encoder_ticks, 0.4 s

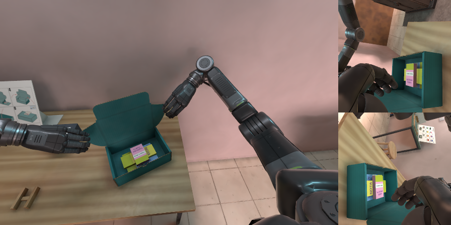R joints 58 35 -32 70 103 -105 -122, 513 -206 191, 33 47 -82, -78 62 4, 60, tips 15 10 125, 21 85 125, 4 84 125, -12 85 122, -28 87 109. L joints 111 57 -124 100 -27 48 52, 456 174 190, 45 -36 -82, 58 82 -5, 60, tips 15 -9 125, 21 -84 126, 4 -84 125, -12 -85 122, -27 -87 109. Torso joints 333. Base. Camera 79 -28 611, 69 -25 -68, -34 -94 1
2709,2446,1682,2839,3219,853,655,60,15,10,125,21,85,125,4,84,125,-12,85,122,-28,87,109,3308,2692,633,3185,1737,2590,2642,60,15,-9,125,21,-84,126,4,-84,125,-12,-85,122,-27,-87,109,333,0,0,2048

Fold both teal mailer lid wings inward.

2760,2391,1658,2722,3188,846,606,60,15,9,125,21,85,125,4,85,125,-12,85,122,-28,87,109,3268,2639,658,3094,1764,2621,2617,60,15,-9,125,21,-84,125,4,-84,125,-12,-85,122,-27,-88,109,333,0,0,2048
